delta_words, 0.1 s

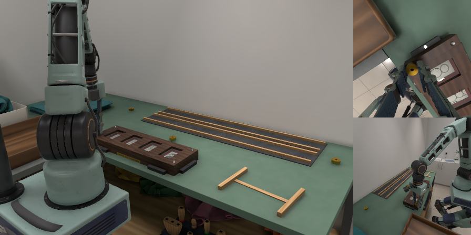R -320 450 1110, 0 100 1, 82 -1 57, 24. Base. Camera 512, -1 35 94, 100 3 0

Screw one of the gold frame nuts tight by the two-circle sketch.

R right 0 cw 27 close 5
